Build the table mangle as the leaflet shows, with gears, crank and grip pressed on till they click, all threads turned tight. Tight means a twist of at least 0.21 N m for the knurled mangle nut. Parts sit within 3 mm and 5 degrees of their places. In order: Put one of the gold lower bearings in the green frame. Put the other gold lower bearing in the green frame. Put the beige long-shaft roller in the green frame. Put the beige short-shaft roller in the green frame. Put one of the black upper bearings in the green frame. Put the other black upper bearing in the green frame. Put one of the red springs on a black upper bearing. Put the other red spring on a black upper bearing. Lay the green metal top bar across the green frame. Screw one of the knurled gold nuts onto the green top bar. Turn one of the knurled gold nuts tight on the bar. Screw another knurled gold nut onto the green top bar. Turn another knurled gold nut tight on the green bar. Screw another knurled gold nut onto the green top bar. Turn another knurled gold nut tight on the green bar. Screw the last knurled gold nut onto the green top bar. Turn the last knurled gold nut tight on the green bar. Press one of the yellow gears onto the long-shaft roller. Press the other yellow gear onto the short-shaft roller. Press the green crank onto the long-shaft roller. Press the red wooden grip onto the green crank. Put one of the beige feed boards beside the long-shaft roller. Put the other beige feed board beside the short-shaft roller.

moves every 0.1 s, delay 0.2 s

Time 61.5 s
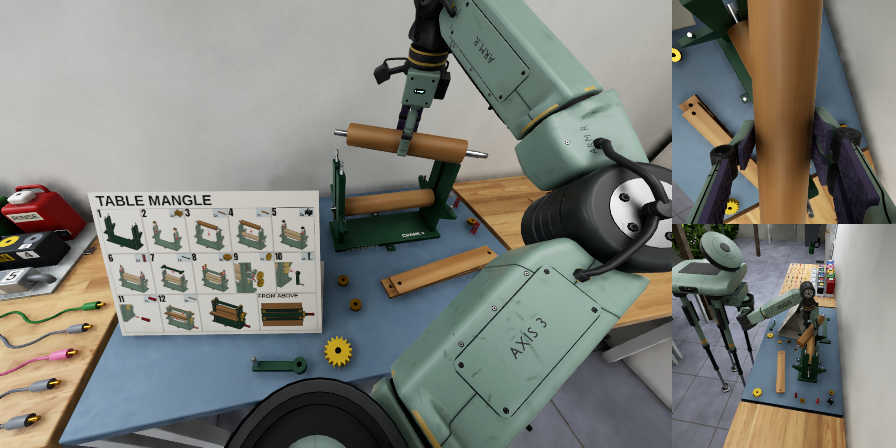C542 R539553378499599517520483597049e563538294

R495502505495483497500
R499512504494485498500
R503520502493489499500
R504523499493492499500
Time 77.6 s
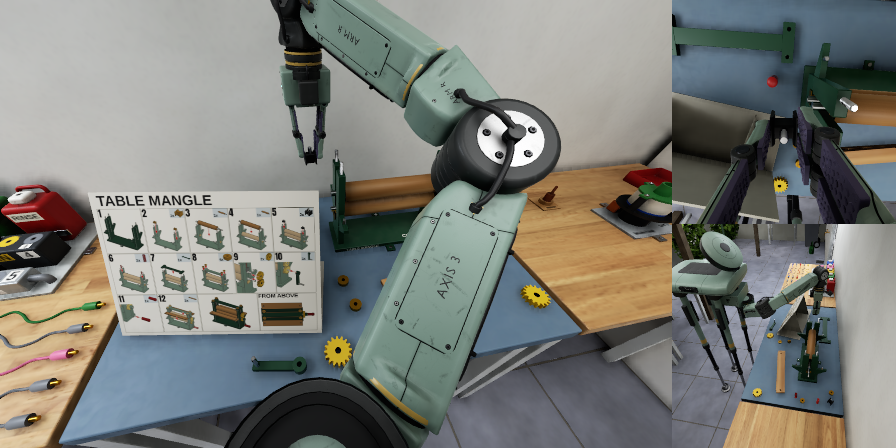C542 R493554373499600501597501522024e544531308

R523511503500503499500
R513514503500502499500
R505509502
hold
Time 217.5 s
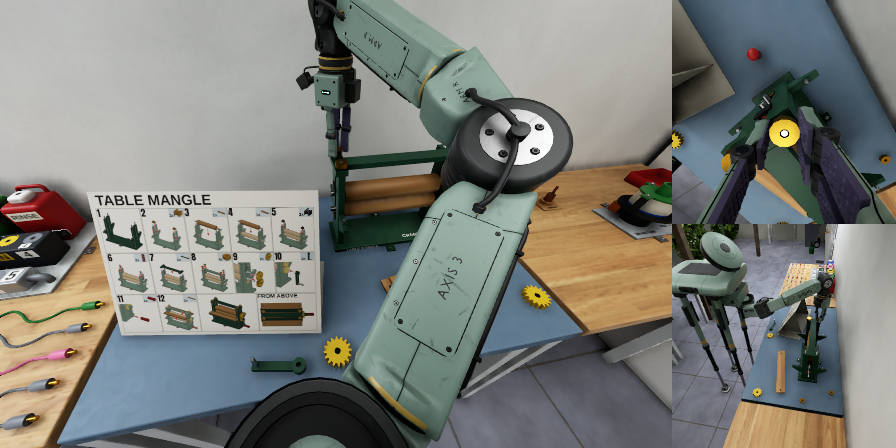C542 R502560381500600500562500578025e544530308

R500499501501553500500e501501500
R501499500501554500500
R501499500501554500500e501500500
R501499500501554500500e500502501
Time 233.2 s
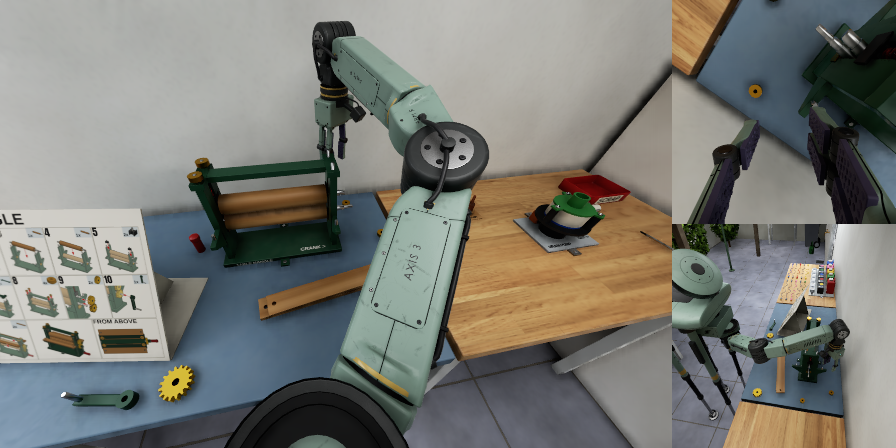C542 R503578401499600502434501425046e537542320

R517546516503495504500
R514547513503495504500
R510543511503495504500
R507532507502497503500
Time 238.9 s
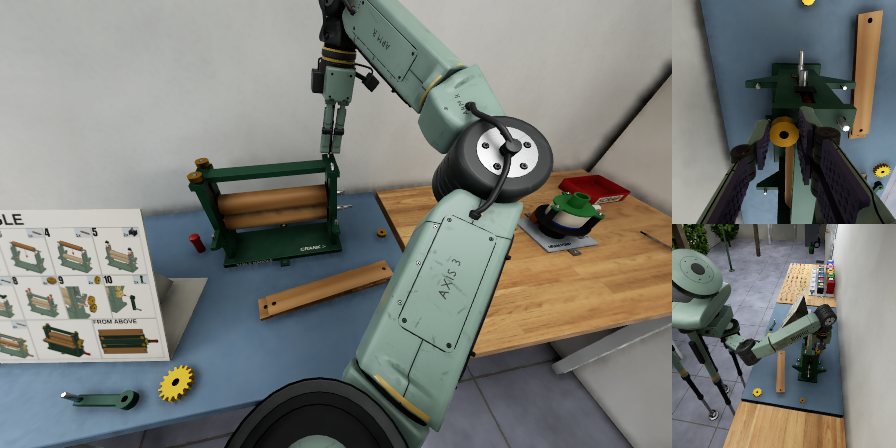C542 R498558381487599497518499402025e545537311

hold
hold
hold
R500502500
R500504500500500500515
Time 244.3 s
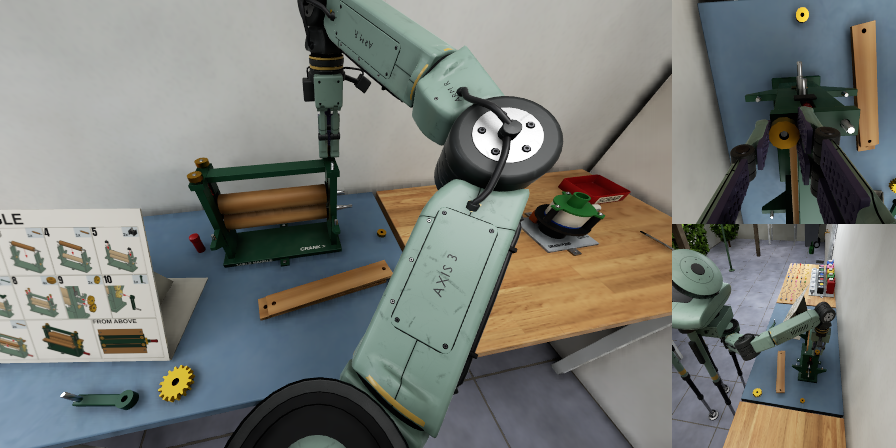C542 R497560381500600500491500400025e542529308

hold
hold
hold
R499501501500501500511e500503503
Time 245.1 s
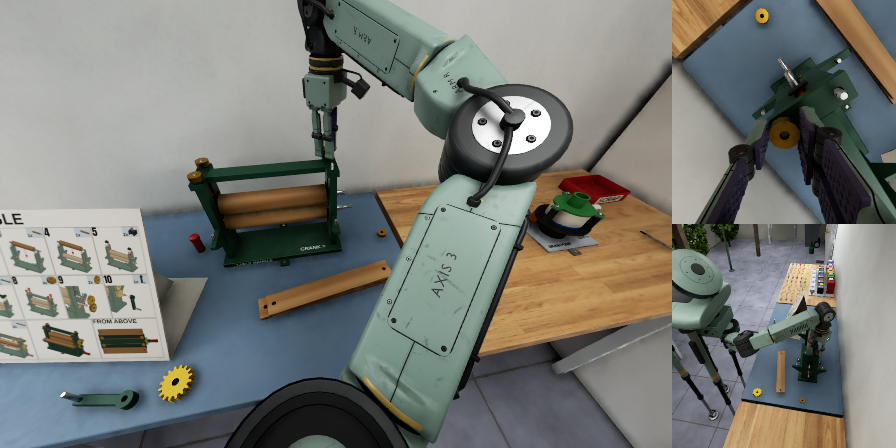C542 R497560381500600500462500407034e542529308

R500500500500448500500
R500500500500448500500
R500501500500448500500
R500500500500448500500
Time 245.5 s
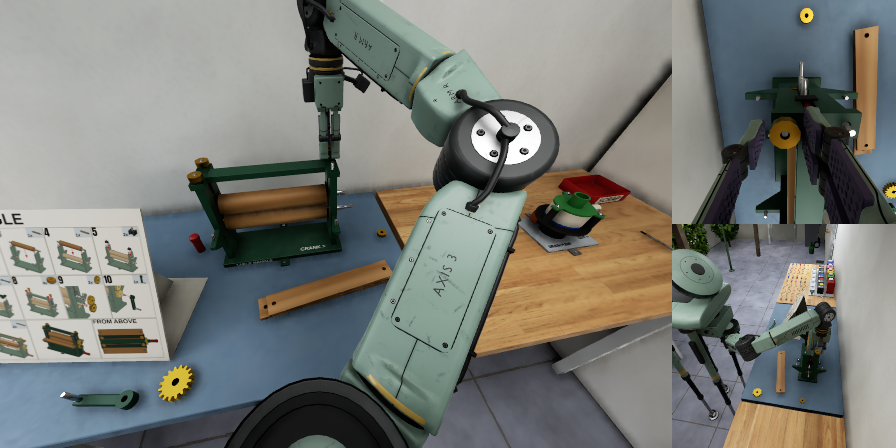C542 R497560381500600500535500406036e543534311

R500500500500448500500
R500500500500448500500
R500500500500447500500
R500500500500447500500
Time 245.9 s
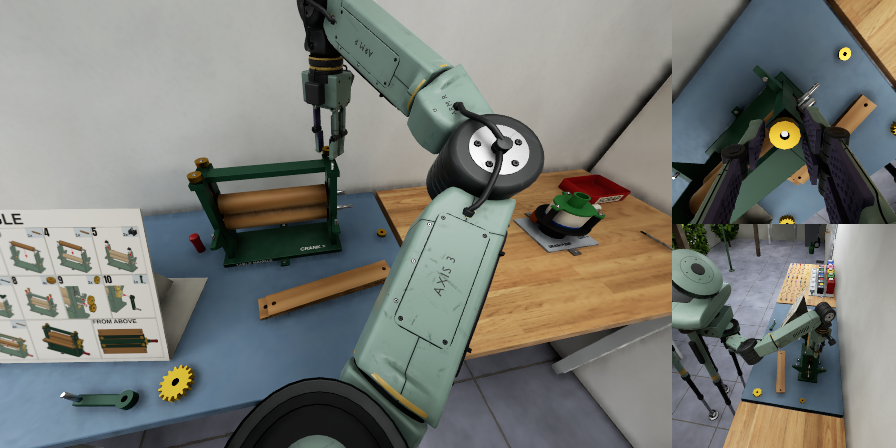C542 R497560381500600500591500458036e543538314

R500501500500449500500e500503502
R500500500500448500500e500499500
R500499500500448500500e500499499
R500500500500448500500e500500500
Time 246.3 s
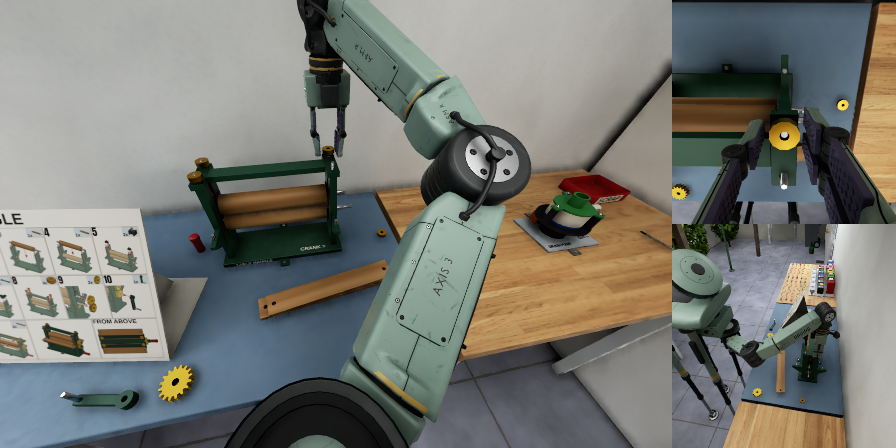C542 R497560381500600500593500536036e543540315

R500501500500448500500e500500500
R500500500500448500500e500500500
R500500500500449500500e500500500
R500500500500447500500e500500499
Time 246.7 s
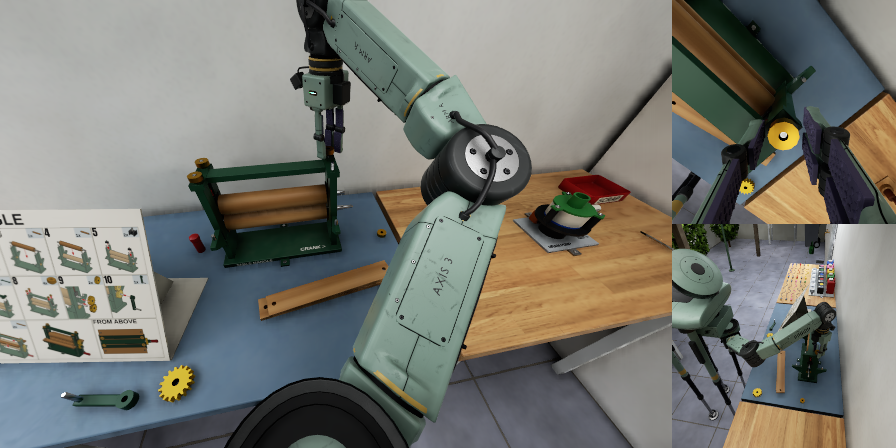C542 R497560381500600499540501591036e543540315

R500500500500449500500e500500499
R500500500500449500500e500500500
R500500500500448500500e501500500
R500500500500449500500e500500500
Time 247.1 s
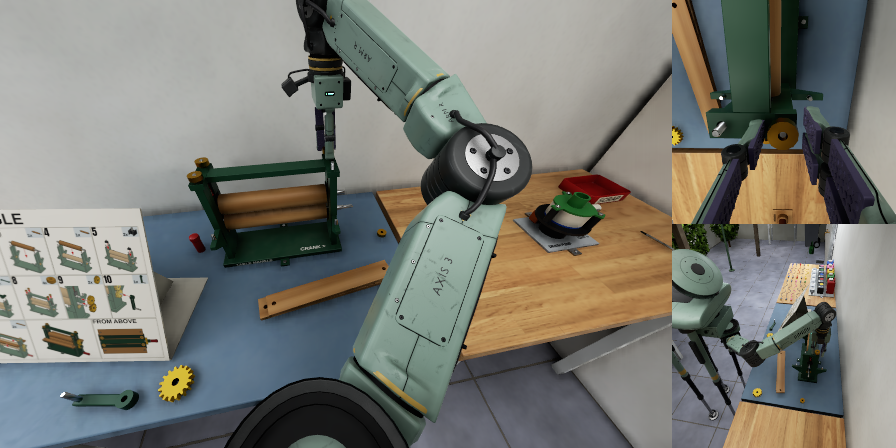C542 R497560381500600500463500593036e543539315

R500500500500448500500e500500500
R500500500500448500500e500500500
R500500500500448500500e500500500
R500500500500447500500e500500500
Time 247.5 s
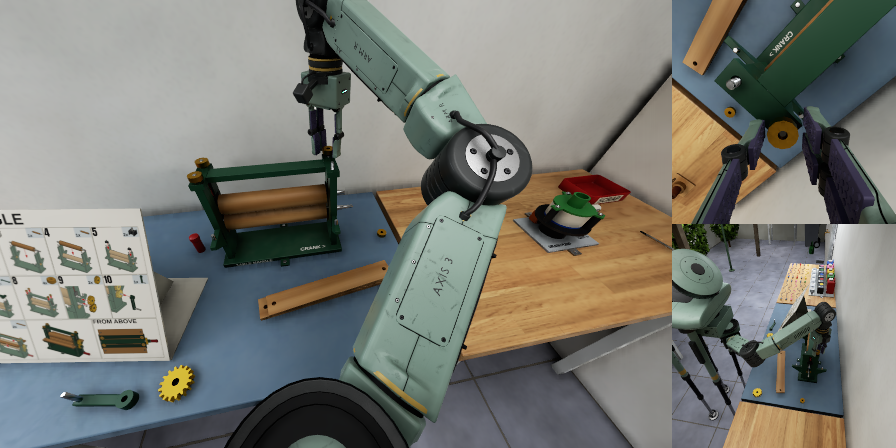C542 R497560381500600500408500540036e543540315

R500500500500452500483e500499500
R500500500500469500500
R500500500500492500500
R500500500500520500500
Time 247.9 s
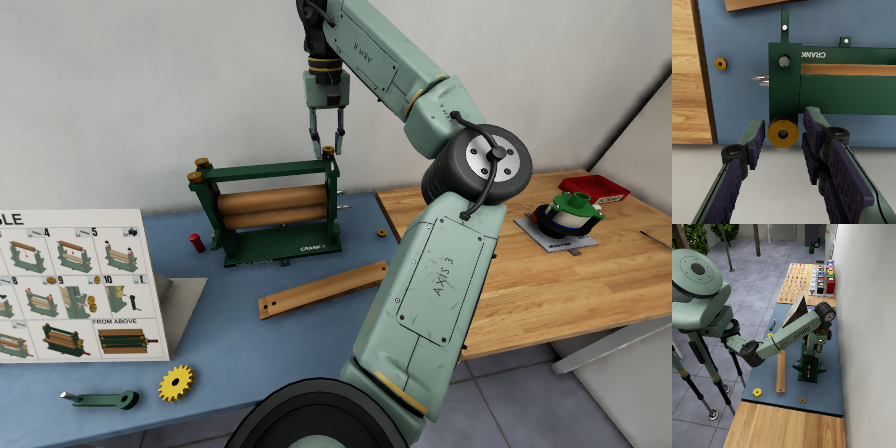C542 R497560381500600500405500468034e543540315

R500500500500543500500
R500500500500552500500
R500500500500553500500
R499500500500554500490
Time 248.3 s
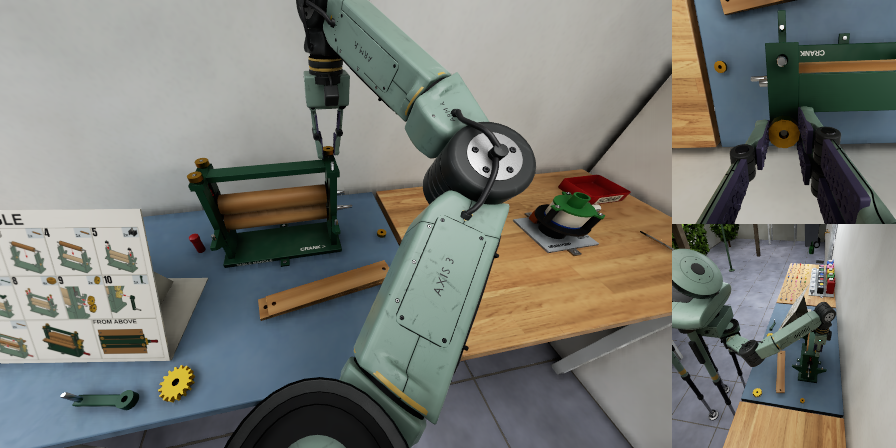C542 R497560381500600500400500506025e543537313

R499499500500554500500e498487492
R499499500500553500500
R499499500500553500500
R499499500500553500500e498496498
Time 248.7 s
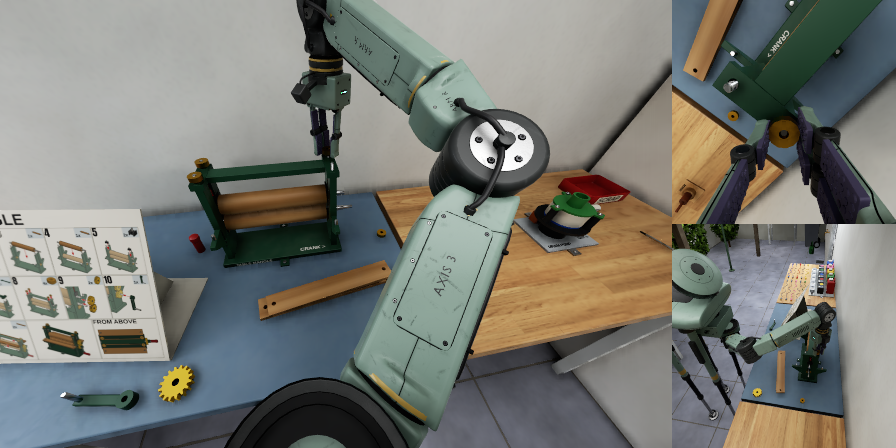C542 R497560381500600500436500577025e543532310

R498499500500553500500
R498499501500554500500e499499500
R498499501500554500500e499501502
R498499501500554500500e500503502
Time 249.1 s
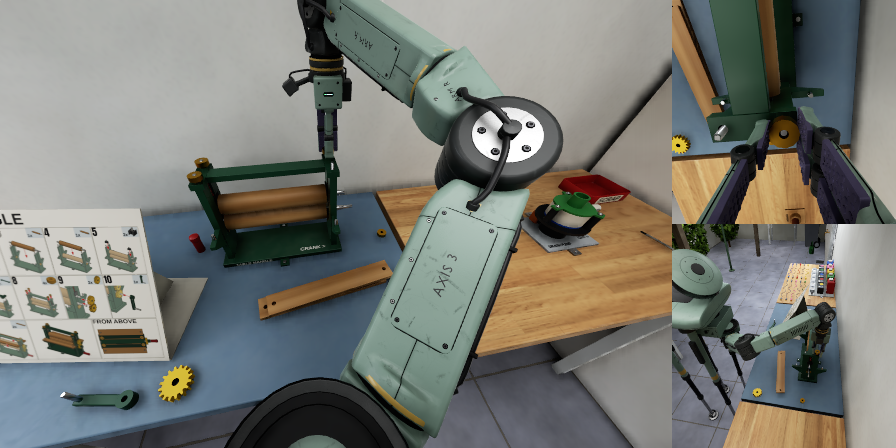C542 R497560381500600500512500599025e542531309

R498499501500554500500e499502502
R498499501500554500500
R499499502500554500500e498500501
R499499502501554500500
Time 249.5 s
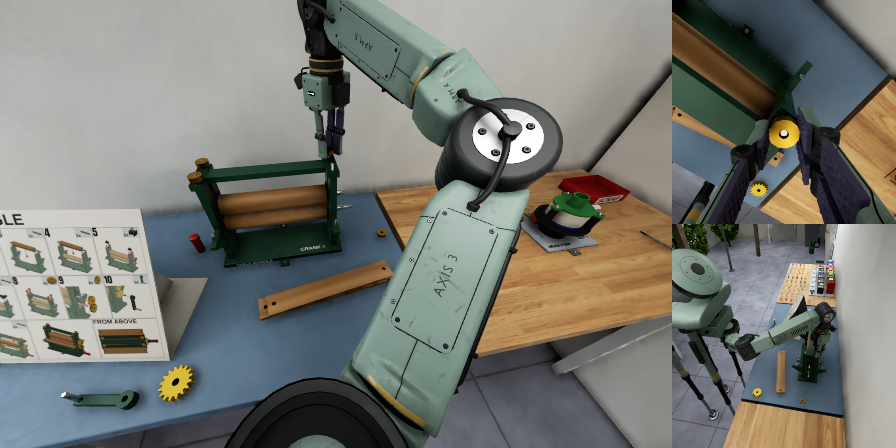C542 R497561380500600499581500559025e542531309

R499499502501554500500e499502502
R499499502501554500500
R499499502500553500500e499500501
R500499502500553500500e499501502
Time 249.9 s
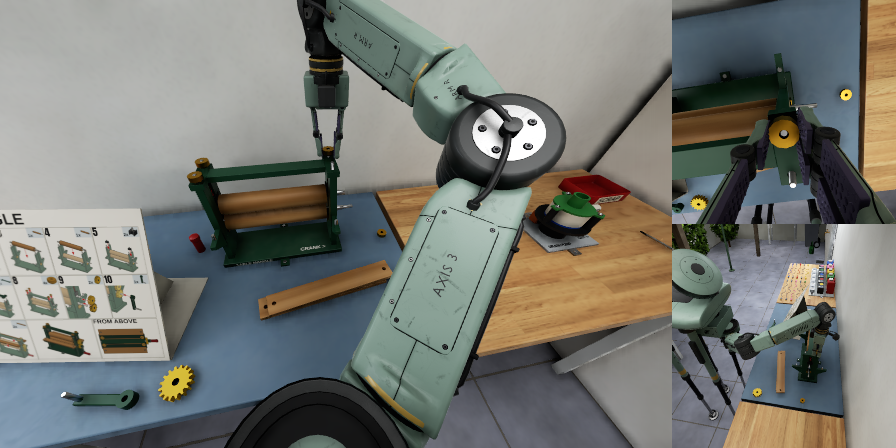C542 R497560380500600499598500481025e542530309

R500499502500554499500e499499500
R500499502500554499500e499500501
R500499502501554499500e499500501
R500499501500553499500e499502502
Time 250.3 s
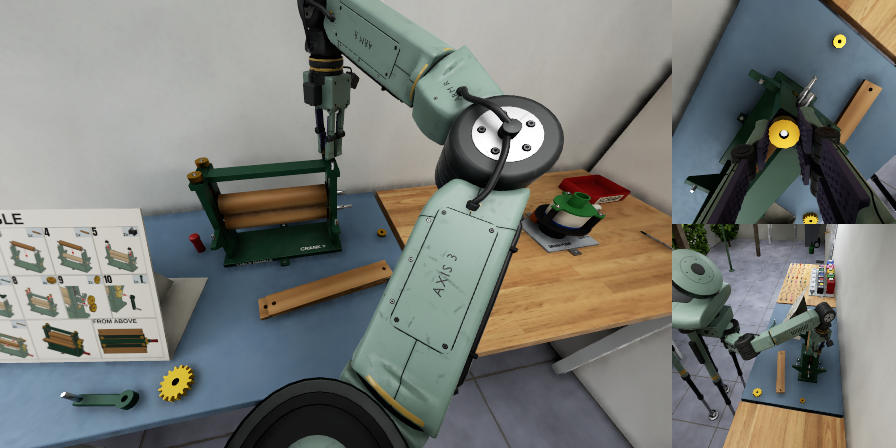C542 R497561381499600499554500416025e543531309

R501499501500553500500
R501499501500554500500
R501499501500550499500e496492496
R500499500500530499500
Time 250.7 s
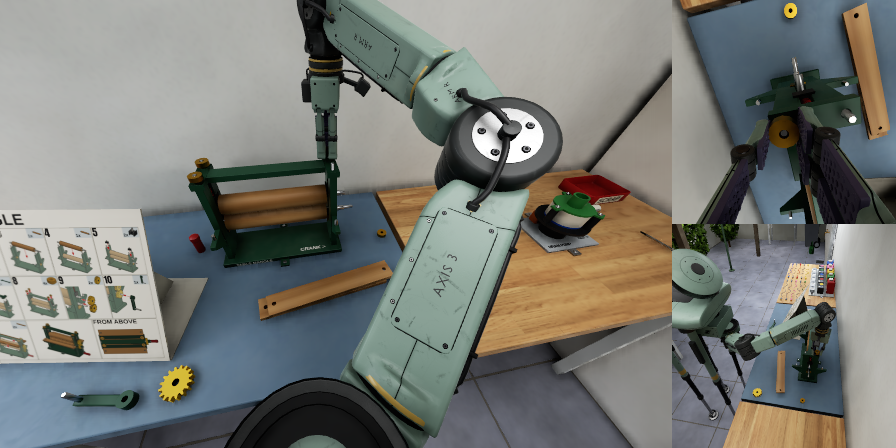C542 R497561381499600500474500403025e542529308

R500499500500510500500
hold
hold
R501499500500500500500
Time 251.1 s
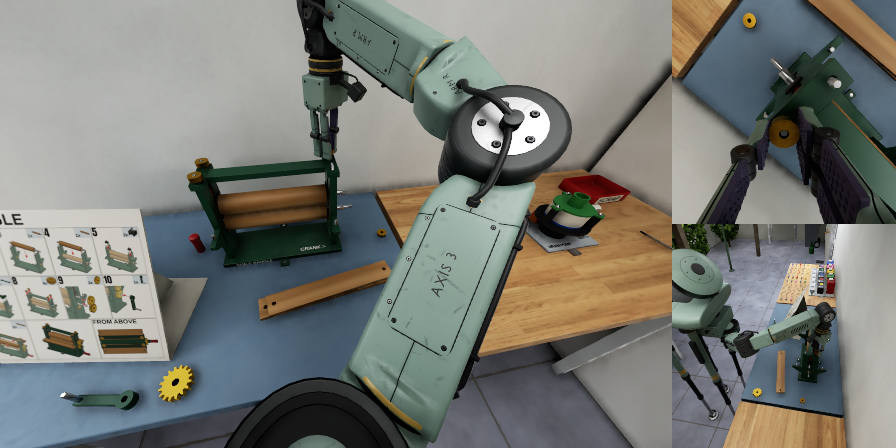C542 R497561381500600500441500419025e542528308

hold
R501498500
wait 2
R501498500500501500511
R501498500500498500500
R501498500500479500500
R499500500500458500500
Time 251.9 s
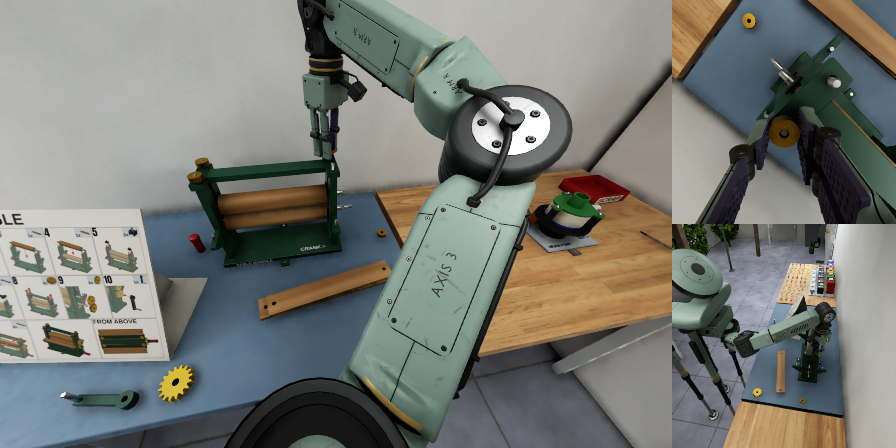C542 R497560381500600500442500419032e542528308

R499501500500448500500
R500501500500447500500
R500500500500446500500
R500500500500447500500
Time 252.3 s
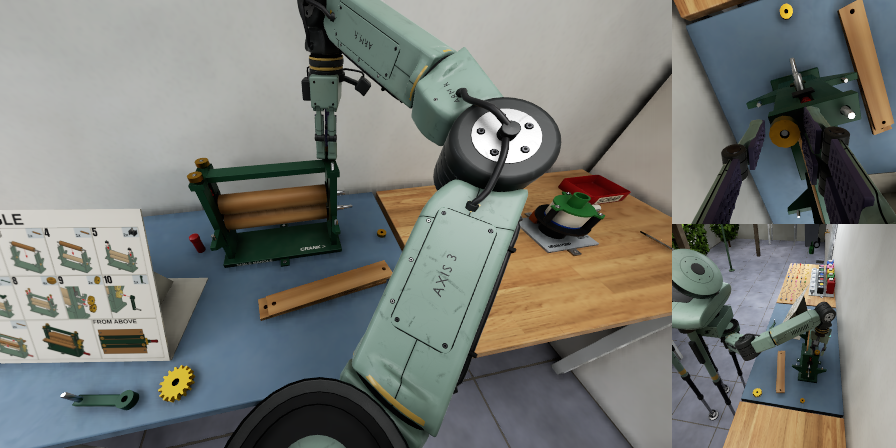C542 R497560381500600500510500401036e543533310

R500500500500447500500
R500500500500447500500
R500500500500447500500
R500500500500447500500
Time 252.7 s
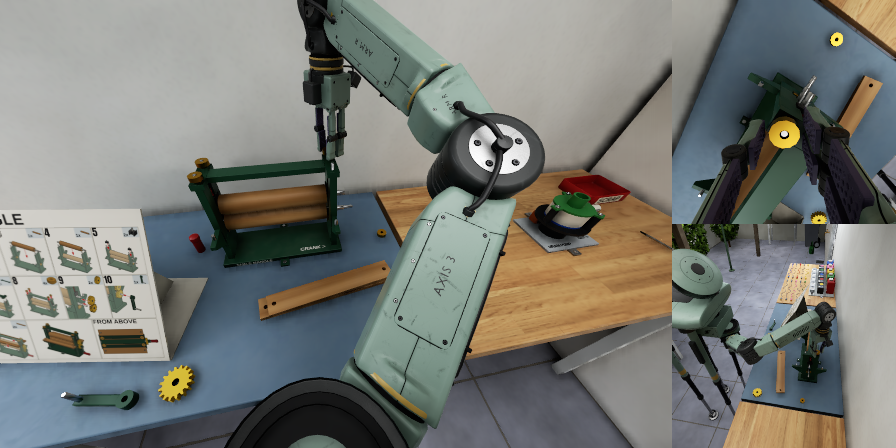C542 R497560381500600500579500439036e543537313

R500500500500447500500
R500500500500446500500e500502501
R500500500500446500500e500498499
R500500500500446500500e500499499
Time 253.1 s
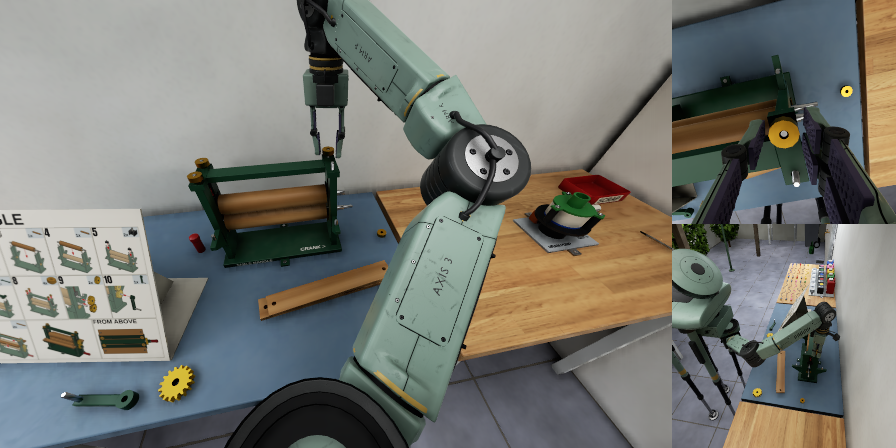C542 R497560381500600499599500515036e543540315

R500500500500446500500e500500499
R500500500500447500500e500500499
R500500500500447500500e501500499
R500500500500447500500e501500500
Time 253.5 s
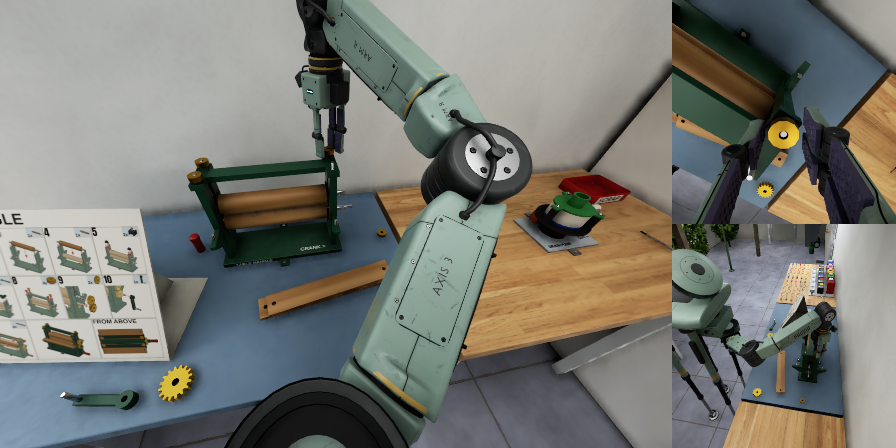C542 R497560381500600500555500583036e543539314

R500500500500447500500e501500499
R500500500500446500500e500500500
R500500500500447500500e500500500
R500500500500447500500e500500500
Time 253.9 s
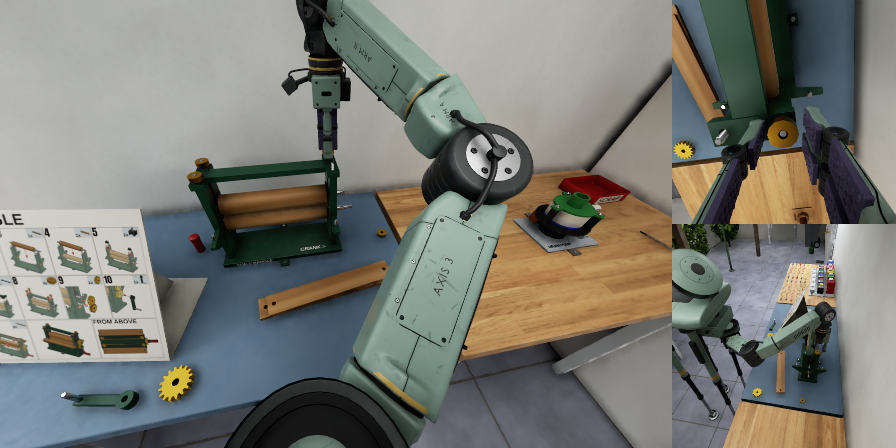C542 R497560381500600500478500597036e543539314

R500500500500446500500e500500500
R500500500500446500500e500500500
R500500500500447500500e500500500
R500500500499447500500e499500500
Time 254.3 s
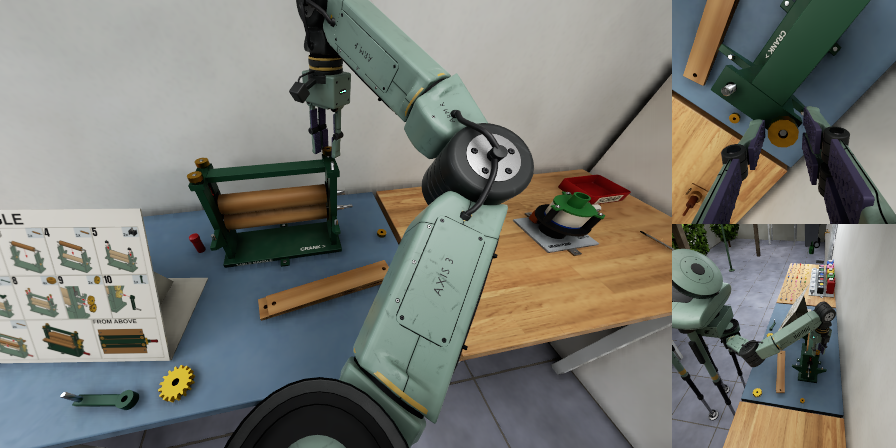C542 R497560381500600500413500550036e543539314

R500500500499447500500e499500500
R500500500500450500483
R500500500500467500500e500500500
R500500500500491500500
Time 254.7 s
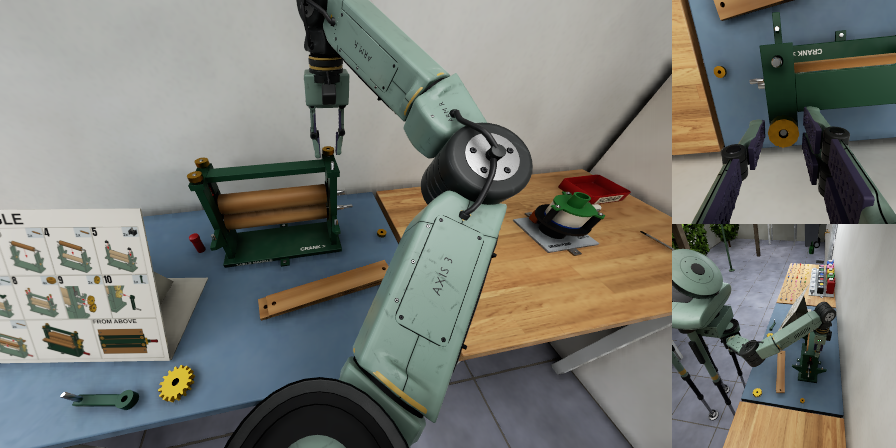C542 R497560381500600499404500473035e543540315

R500499500500520500500
R500499500500543500500
R500499500500553500500
R500499500500553500500
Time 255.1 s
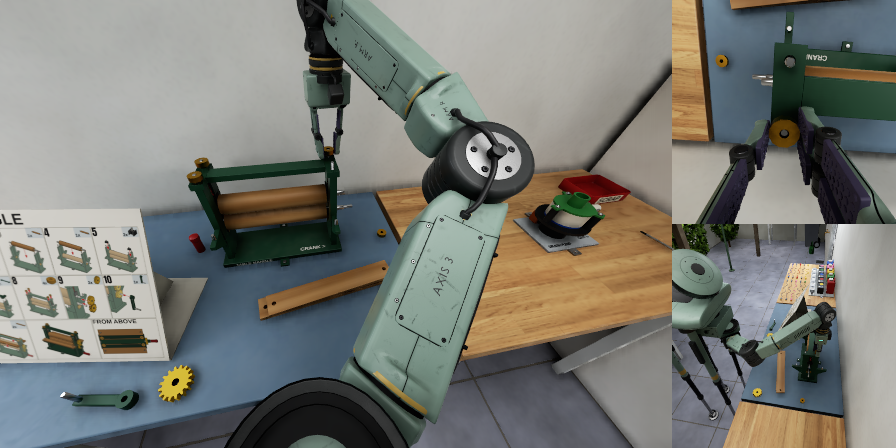C542 R497560381500600499400500496026e543538314

R499499500500553500490
R499499500500555500500
R499499500500554499500e497486492
R499499501500554499500
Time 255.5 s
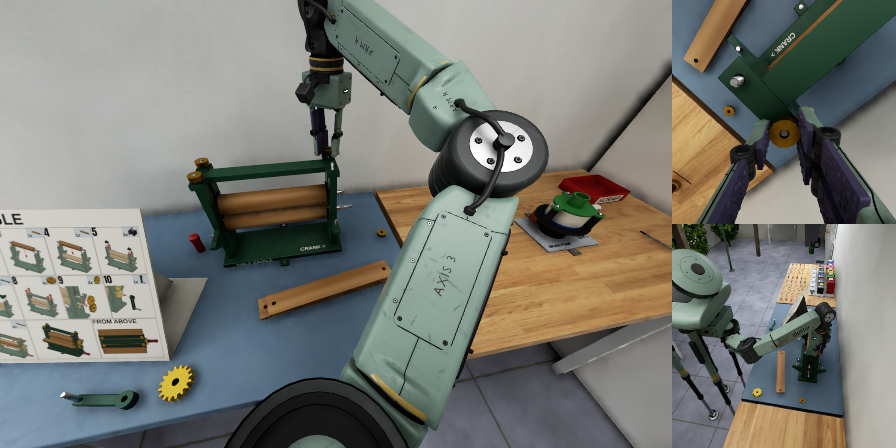C542 R497560381499600499428500570025e543534311

R499499501501554500500e499497498
R500499501501554500500
R500499501500554500500e500501501
R499499501500554500500
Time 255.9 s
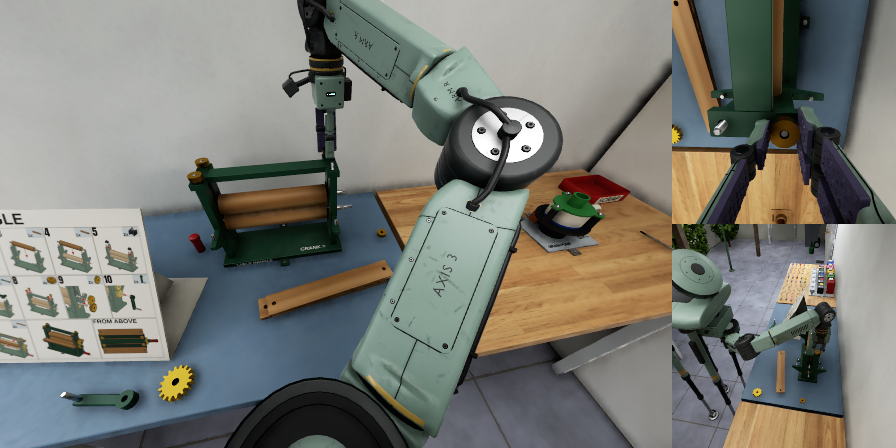C542 R497560380500600499501501600025e542531309

R499499501500554500500e499500501
R500498501500554500500e499502502
R500498501500553500500
R500498501501554499500e499500501
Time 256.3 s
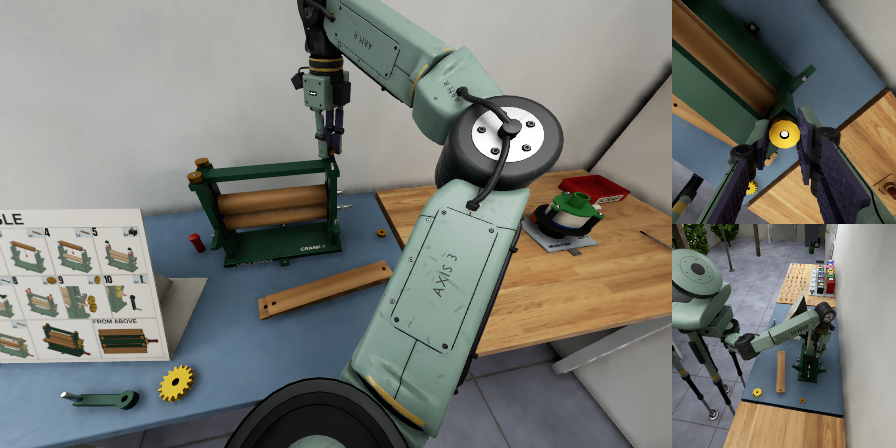C542 R497560380500600499574501567025e542531309

R500498501500554499500
R500498501500553500500e500501501
R500498501501554500500
R500498501501553500500e500502501
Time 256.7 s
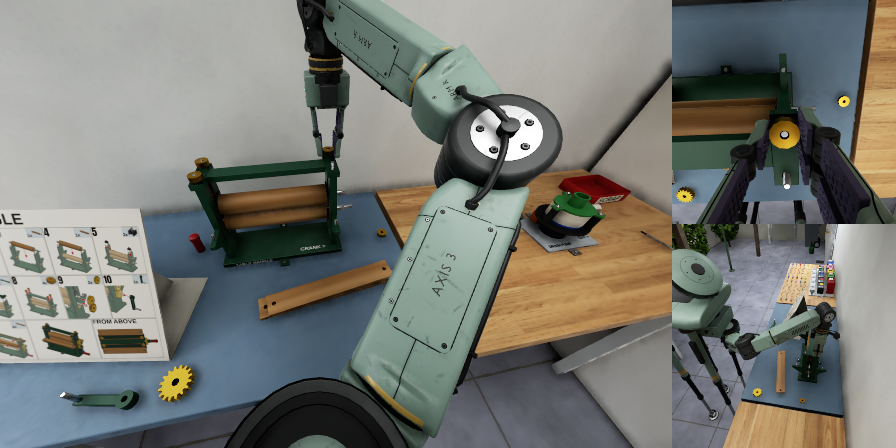C542 R497560381500600499600500492025e542531309

R500498500500553499500
R500498500500554500500e500500501
R500498500501554500500e501501501
R500498500500554500500e499499500
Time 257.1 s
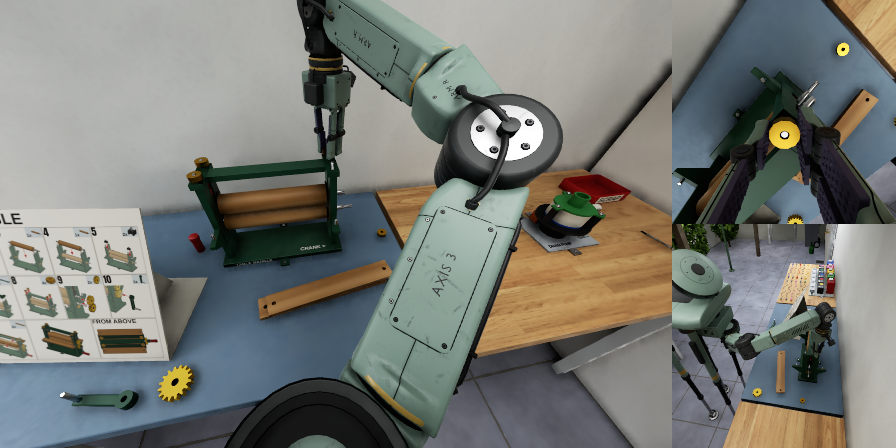C542 R497560381500600499562500422025e543531309

R500498500500554500500e499500501
R500498500500554500500
R500498500500553500500
R500498500500550499500e496491496
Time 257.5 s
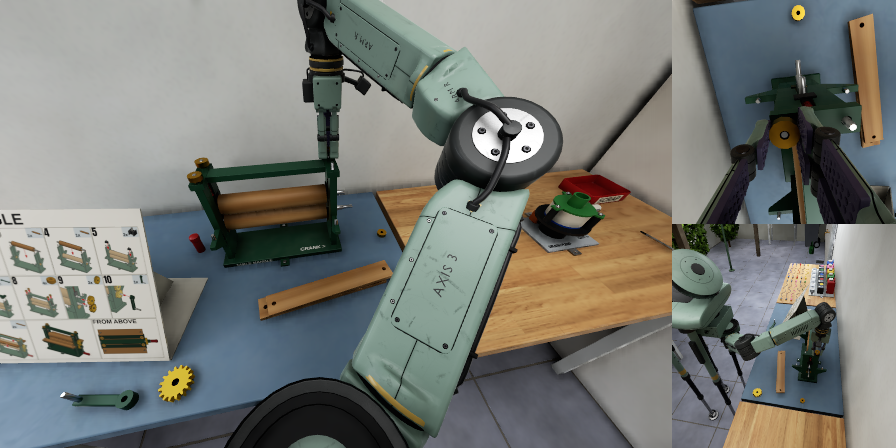C542 R497561381499600500486500401025e542531309

R500498500500530499500
R499498500500511500500
hold
hold
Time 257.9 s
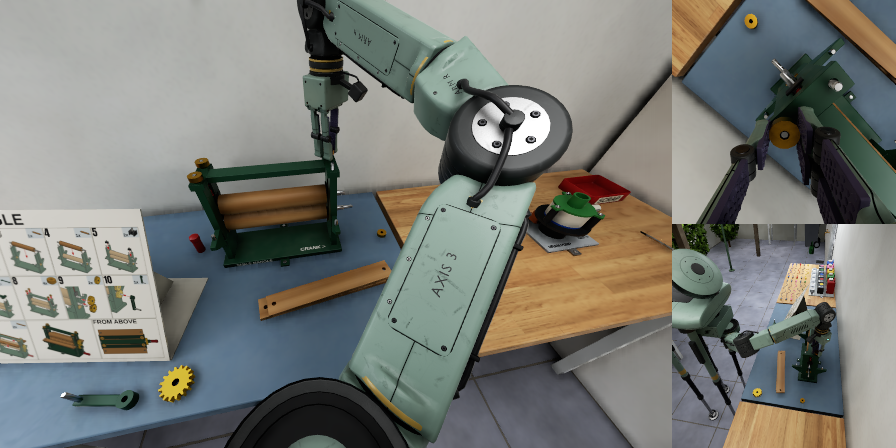C542 R497561381500600500441500419025e542528308

R500498500500501500511
R500498500500498500500
R499497500500478500500
R499499500500457500500
R500501501500448500500
